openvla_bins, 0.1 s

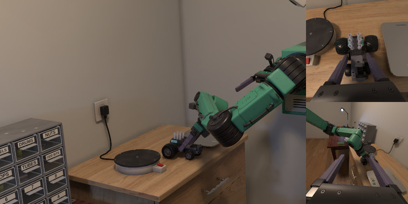R 375 -46 1739, -76 46 -46, -58 -17 80, 80. L 133 177 1748, -47 70 54, 57 -22 79, 57. Camera 614, -7 -97 -22

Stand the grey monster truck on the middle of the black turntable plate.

128 128 128 128 128 128 255 128 128 128 128 128 128 149
